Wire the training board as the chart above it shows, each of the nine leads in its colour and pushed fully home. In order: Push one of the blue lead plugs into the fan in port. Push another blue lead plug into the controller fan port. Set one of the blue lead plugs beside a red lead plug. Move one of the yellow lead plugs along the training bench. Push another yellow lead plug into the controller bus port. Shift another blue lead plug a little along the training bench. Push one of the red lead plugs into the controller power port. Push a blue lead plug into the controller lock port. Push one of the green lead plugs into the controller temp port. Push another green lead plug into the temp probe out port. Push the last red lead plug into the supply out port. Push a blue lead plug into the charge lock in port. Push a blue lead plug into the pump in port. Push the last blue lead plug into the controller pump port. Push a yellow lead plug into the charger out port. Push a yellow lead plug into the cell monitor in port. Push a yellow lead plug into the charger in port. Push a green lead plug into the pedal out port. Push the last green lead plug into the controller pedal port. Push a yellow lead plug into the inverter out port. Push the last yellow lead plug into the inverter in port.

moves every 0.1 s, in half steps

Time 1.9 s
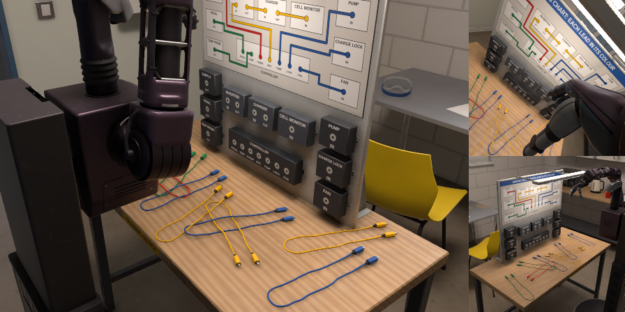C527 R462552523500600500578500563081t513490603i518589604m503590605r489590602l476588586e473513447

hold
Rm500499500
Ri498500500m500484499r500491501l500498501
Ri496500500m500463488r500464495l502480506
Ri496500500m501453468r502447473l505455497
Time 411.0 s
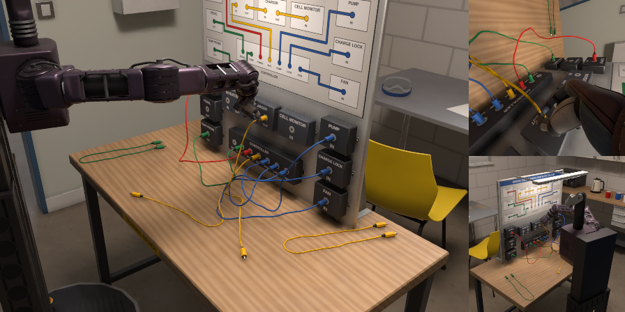C527 R517630574561577521442526577005t514526604i514551604m506536559r491535552l482533546e457581506

R479492488t497489501i497514501m500500504
R453490471t499496500i498507500m500500502r500499503l500500501
R430482449i499501500e473470414
R415480436500502500500i500498500l500500501e461464401
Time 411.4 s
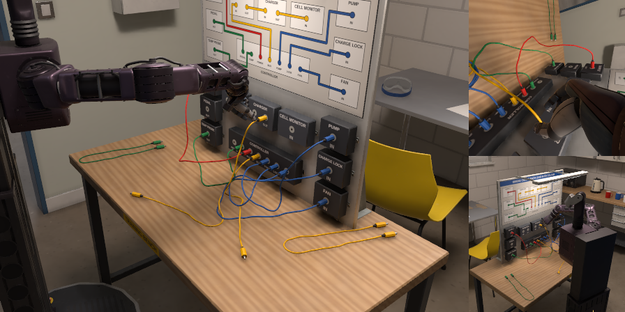C527 R508628567562576520442526577016t512520604i512560605m506537562r491534555l482533548e454578495

R413486429500508500500l500500501
R420496426500516500500l500500501
R448512426501532502500l501500501
R474528431501548502500l501500501
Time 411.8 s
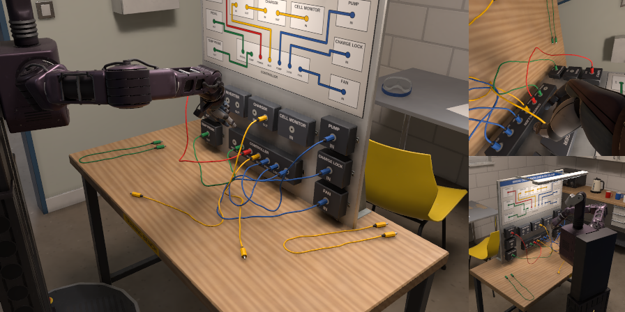C527 R496628551564576511455526585016t512520604i512559605m506537562r491533556l482533549e445574476

R495538437500558500500e472514456
R502540441500560500500l500500501e478530463
R507540441500562500500e482532470
R509540441500562500500
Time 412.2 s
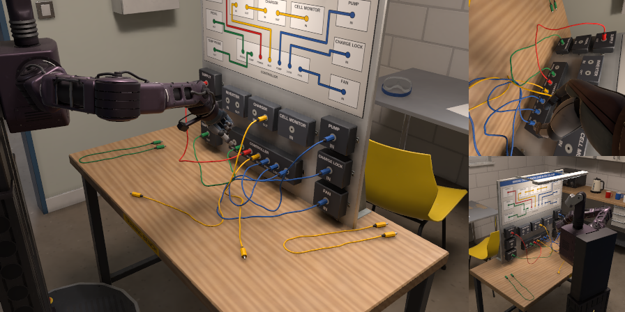C527 R496636538563576485492526596016t512520604i512559605m506537562r491533556l482533550e440578469

R511540442499562498500
R511540442499562498500
R511540442499562498500
R511540442499562498500
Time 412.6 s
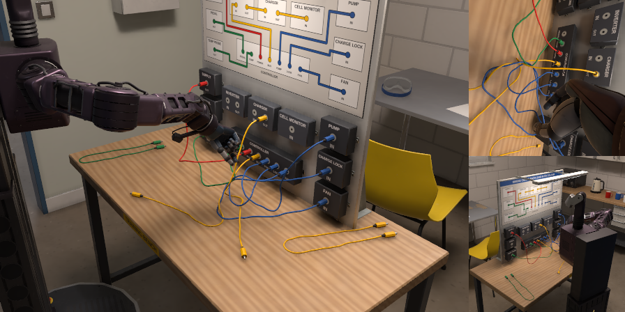C527 R499645526552576460532526591016t512520604i512559605m506537562r491533556l482533550e439582467

R513540440499562496500
R513540440499562496500
R513540440499562498500
R513540441500562500500e514510519
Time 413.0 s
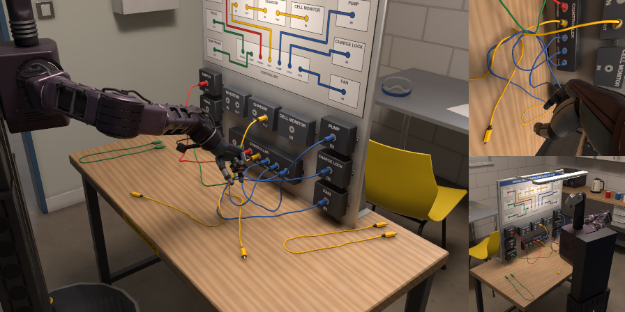C527 R501653513532575442567525569016t512520604i512559605m506537562r491533556l482533550e440587468

R513540441497560499500
R513538440497560499500
R512540438497560499500
R514542437499560498500
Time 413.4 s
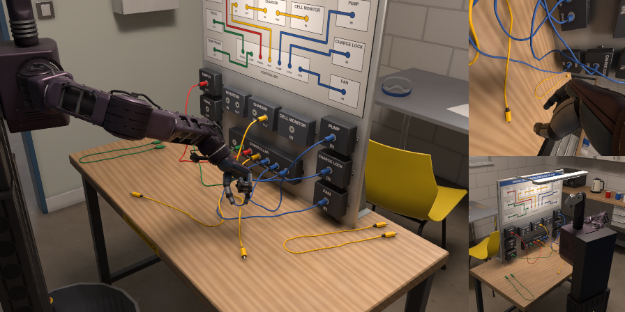C527 R503661500506574433590525536016t512520604i512559605m506537562r491533556l482533550e443589472

R514556443501556491500
R512570452503546482500
R506572471503528476500
R502560487503512476500e504532513
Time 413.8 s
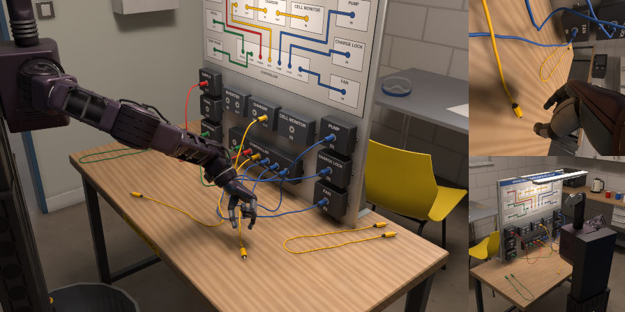C527 R505674492496576435598514511016t512520604i512559605m506537562r491533556l482533550e446597477

R499536498501502483500
R498514501
hold
hold
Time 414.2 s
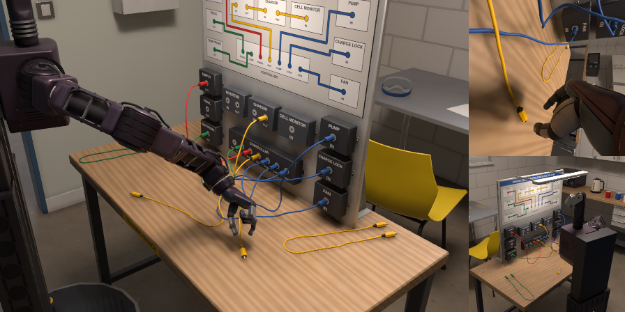C527 R505677492500576435599509510016t512520604i512559605m506537562r491533556l482533550e446599478

R498514494501498496500
R498530486501496491500
R496544480503496489500
R495548478503496489500
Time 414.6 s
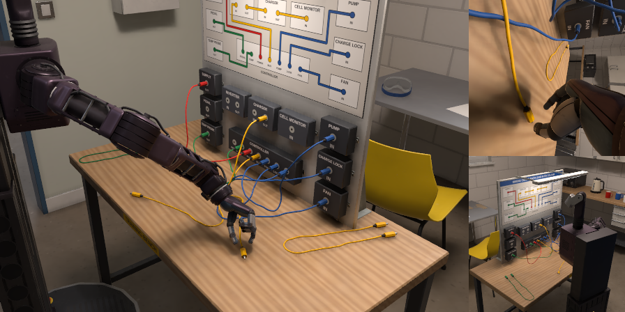C527 R506684489506577436599503512016t512520604i512559605m506537562r491533556l482533550e445602477

R497544484501496491500
R499534490
R499518496
hold
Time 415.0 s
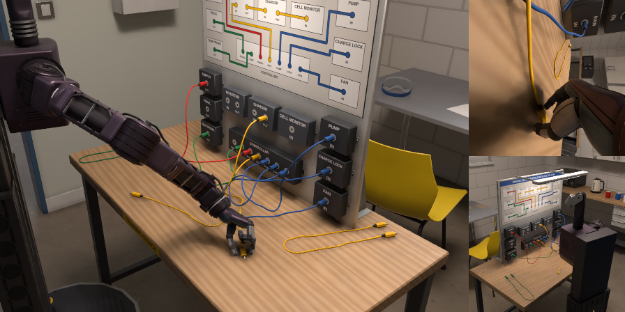C527 R506690487509577436599500514016t512520604i512559605m506537562r491533556l482533550e445606478

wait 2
Rt500504500i500495500
hold
Rt500504500i500495500
Rt500504500i500495500
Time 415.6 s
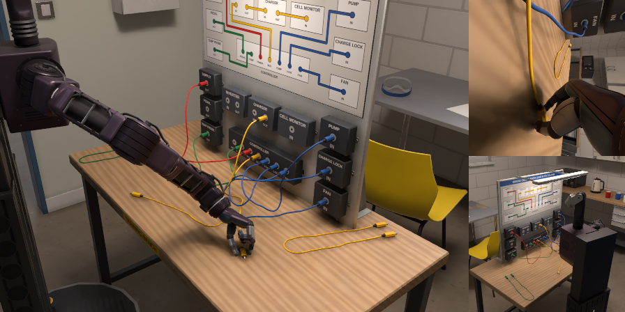C527 R506690487509577436599500514010t512523604i513554605m506537562r491533556l482533550e444606478

Ri500495500
Rt500503500i500495500
Rt500504500i501495500
Rt501503499i501496499
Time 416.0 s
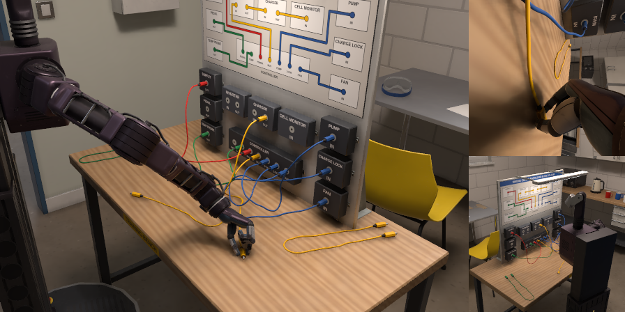C527 R506690487509577436599500514005t512526605i513550606m506537562r491533556l482533550e445606478

Rt501512496i502488495m500500499r500501498l501500499
Rt502520492i503480490m500500497r500500497l501500498
Rt502523491i504478490
Ri503479490m500500497r500500498l500500498
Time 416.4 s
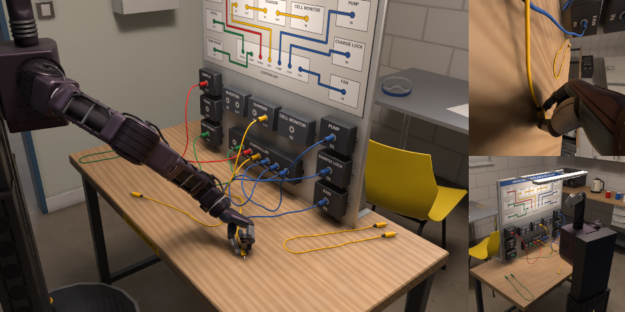C527 R506689486509577436599500514002t511528604i516548605m506537559r491534553l482533548e444606478

Rt504522491m500500497r500500498l500500498
R499494503t506522491r500500498
R499488503m500500497r500500498l501500498
R498480501
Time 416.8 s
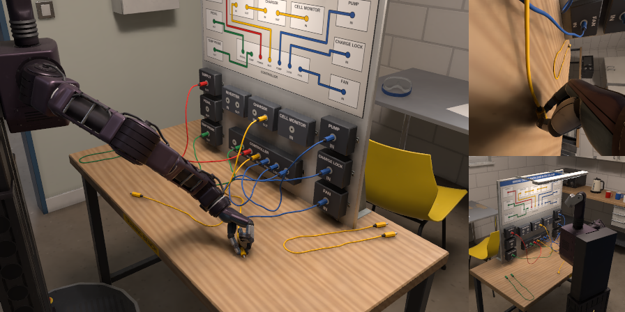C527 R506689487509577436599500514002t512528604i513548605m506537556r492533551l482533546e444606478

R498470501501500502500m500500498r500500498l500501498
R498456501500500506500
R499434504497498516500m500501498r500501498l500500498e499456484
R500410508494492527500e498440482
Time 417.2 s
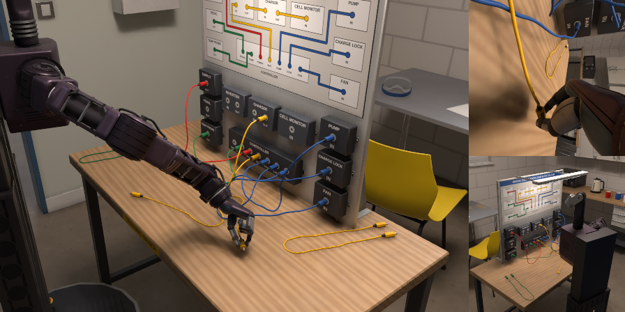C527 R505681487506577436599505514002t512528604i513548605m506537554r492534549l482534544e444601475

R496406520494478529500
R490418535494460523500
R484434543496448514500r500501499l500501500
R483444547498440507500
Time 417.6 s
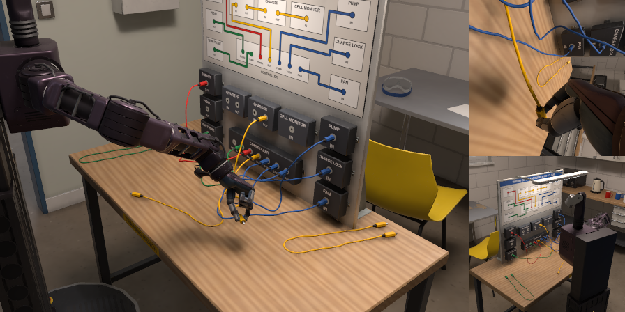C527 R504665492509575434591521536003t513528604i513548605m506538553r492535548l482534543e441591469

R482450550499438503500
R482452550499438503500
R484452549499440503500
R486452548498440501500
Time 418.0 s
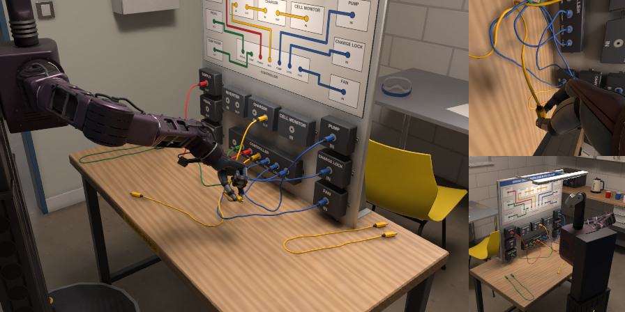C527 R502655502534575443568523570003t513528604i513548605m506538553r492535547l482535543e435588462

R485452547498440501500
R483452547496438501500e478482484
R483452547496438501500e481478487
R485454547498438501500e486484490
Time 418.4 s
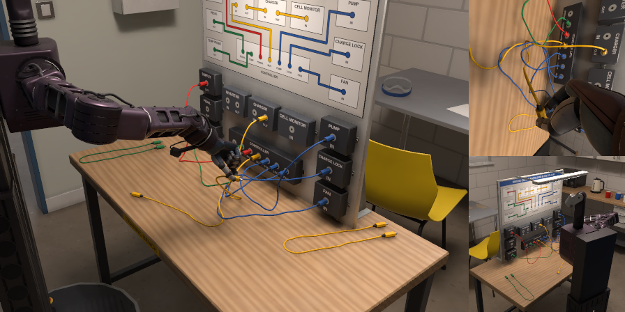C527 R500646512554574460533525591003t513528604i513548605m506538553r492535547l482535543e431585459

R487454546499438503500e489494491
R487452546498438501500
R487452546496438501500
R487452546496438499500
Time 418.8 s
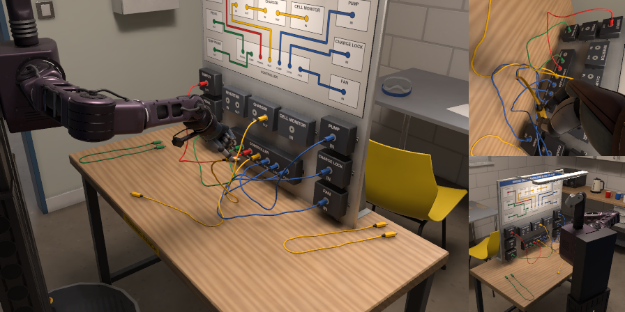C527 R497636521566574484494527596003t513528604i513548605m506538553r492535547l482535543e430583458

R487452546497438499500
R487452546497440499500
R488456543498442501500
R490460541498448501500
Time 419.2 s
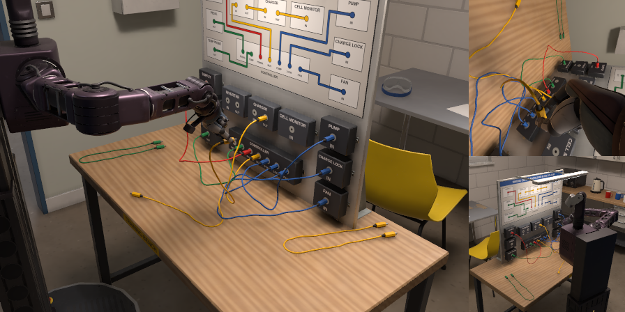C527 R495627531567573510456529585003t513528604i513548605m506538553r492535547l482535543e432580461

R492470530498462501500
R495484516499480498500
hold
hold
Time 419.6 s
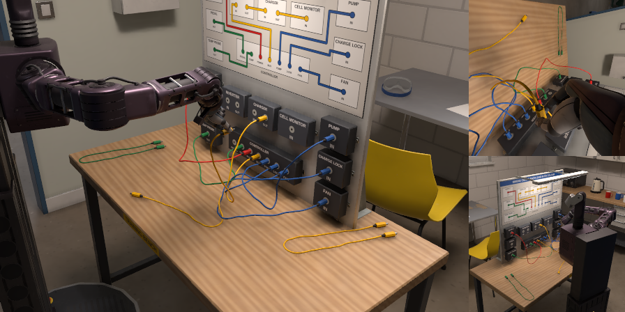C527 R494623535565573521442529576003t514528604i513548605m506538553r492535547l482535543e435580463

hold
hold
hold
R498502501
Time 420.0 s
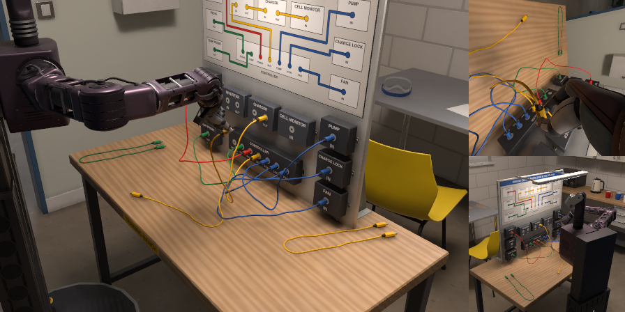C527 R494624535565573521442529576003t514528604i513548605m506538553r492535547l482535543e435580463

hold
hold
R499498503
hold
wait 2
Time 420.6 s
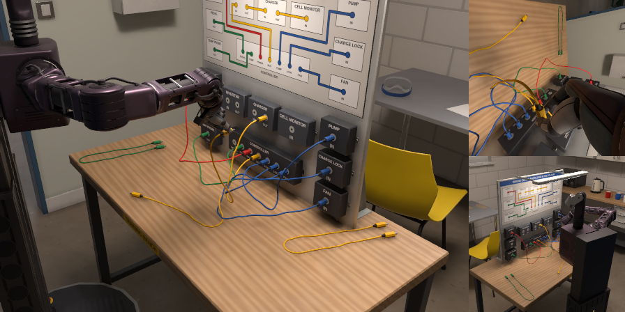C527 R494624535565573521442529576003t514528604i513548605m506538553r492535547l482535543e435580463

B508496500
B520488500
B532481500
B535480500
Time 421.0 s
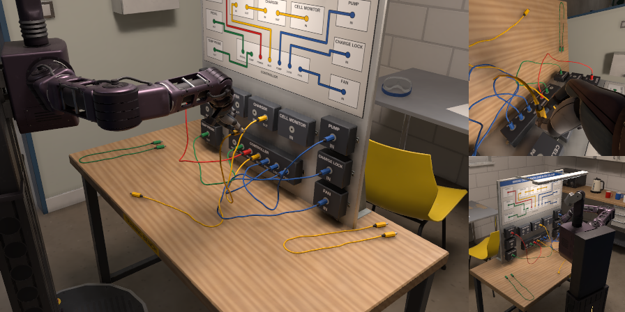C527 R505624533565573521442529576003t514528604i513548605m506538553r492535547l482535543e443580462

B529483500
Rt501522491r500501499 B515491500
hold
hold
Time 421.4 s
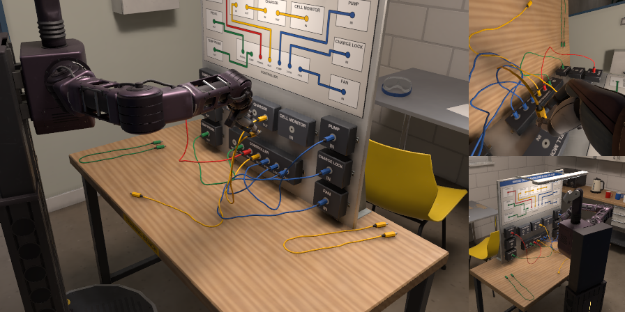C527 R512624532565573521442529576003t513528604i513548605m506538553r492536547l482535543e452580460

hold
hold
hold
hold
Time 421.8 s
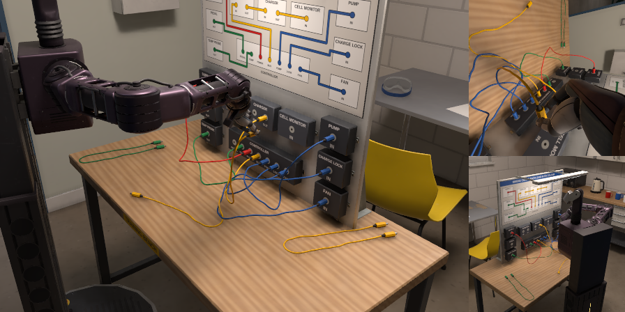C527 R512624532565573521442529576003t513528604i513548605m506538553r492536547l482535543e452580460

hold
hold
R512504513506500505500
R531512524514500510500
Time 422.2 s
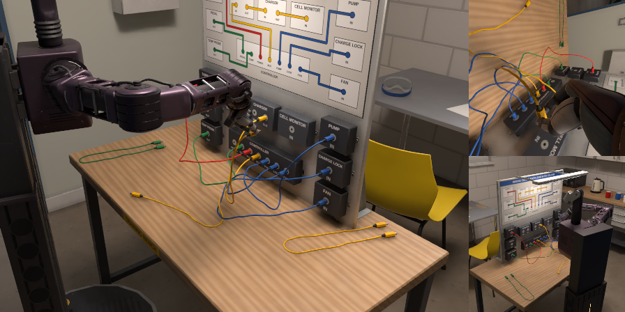C527 R513624534564574523442526577003t512528604i513548605m506538553r492536547l482535543e453580461

R549520537522500516500
R560524544527500519500
R563524547525500519500
R561522548522500516500
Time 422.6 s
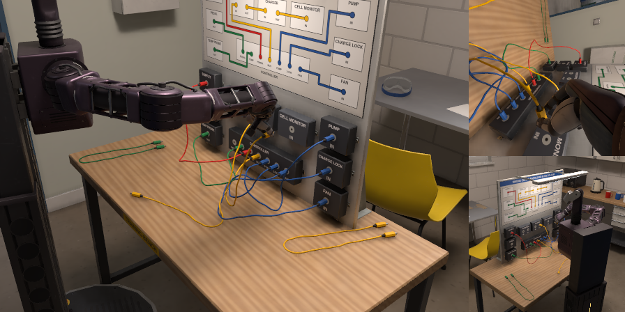C527 R525629542553577536439505579003t512528604i513548605m506538553r492536547l482535543e462584472

R549514541513500508500
R535508531
R518502517502500499500
hold
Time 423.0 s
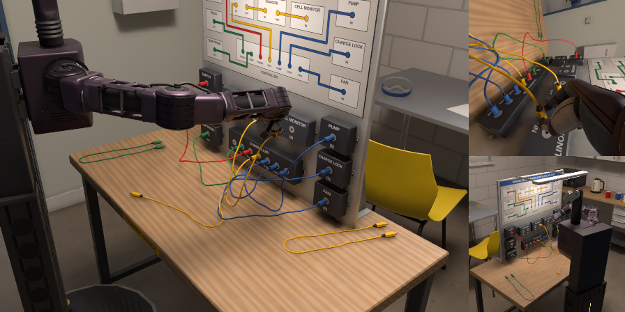C527 R531631548551577539439500579003t512528604i513548605m506538553r492536547l482535543e468587482

hold
hold
Rt504522491
hold
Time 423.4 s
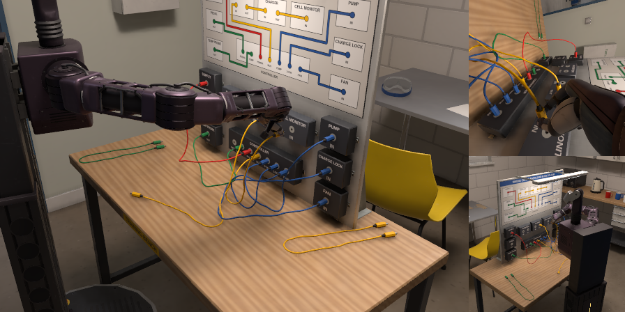C527 R531631548551576539439500579003t512528604i513548605m506538553r492536547l482535543e468588482

R498496501
hold
hold
hold
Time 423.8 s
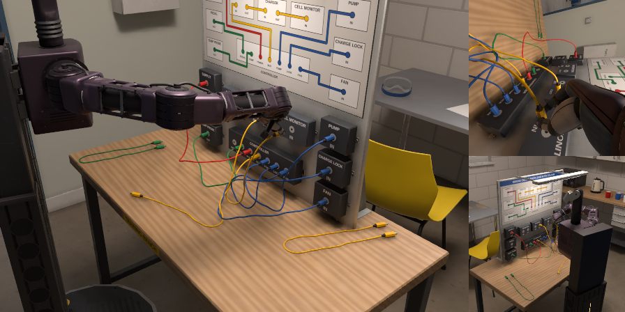C527 R531631548551576539439500579003t513528604i513548605m506538553r492536547l482535543e468588482

R496498501
hold
R504498507498502501500
R521496519497502503500
R529498527
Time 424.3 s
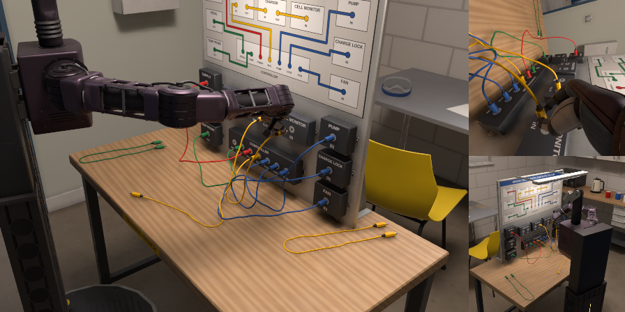C527 R534630549550578538440500580003t513528604i513548605m506538553r492536547l482535543e469587484

R524498522
R512498513
R506498506
R504498505
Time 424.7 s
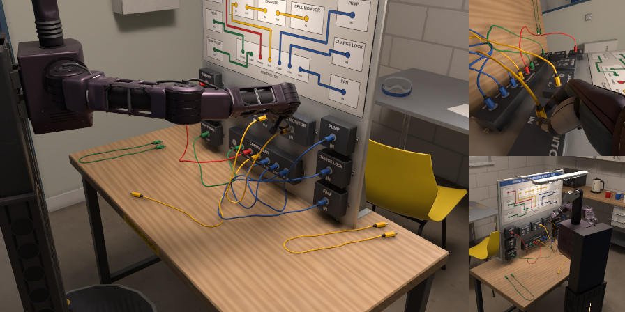C527 R537631552550578538440500580003t513528604i513548605m506538553r492536547l482535543e471588491

R504498505
R506498506
R506498506
R506498505
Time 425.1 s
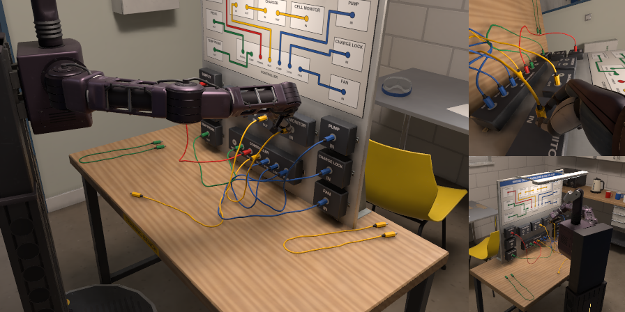C527 R538630552550578538440500580003t514528604i513548605m506538553r492536547l482535543e472588493

R506498505
hold
R506500505500502500500
hold
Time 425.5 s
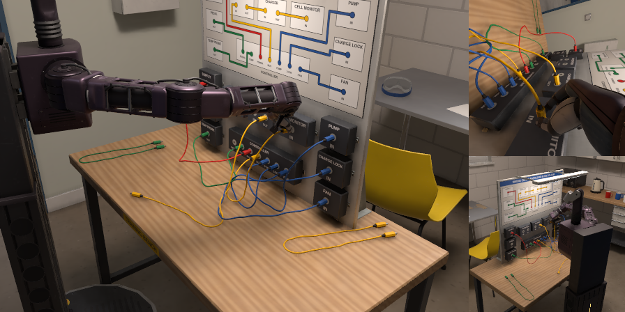C527 R538630553550578538440500580003t514528604i513548605m506538553r492536547l482535543e472588493

hold
hold
R508500504t501524490i504477489
R511502507t502526488i505476487
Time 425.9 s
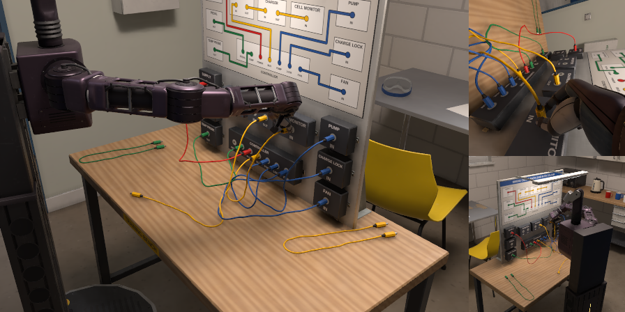C527 R538630553550578538440500580002t514528604i514548605m506538553r492536547l482535543e472588493

R513502508
R514500510i504475487
hold
hold
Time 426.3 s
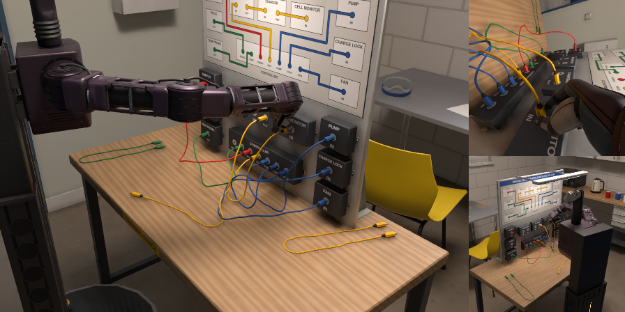C527 R539630553550578538440500580002t515529604i514549605m506538553r492536547l482535543e473589495

R511502507
Rt499524489
R511502507
hold
R508500506t499513496i502486495
R501498502t501500500i500499500
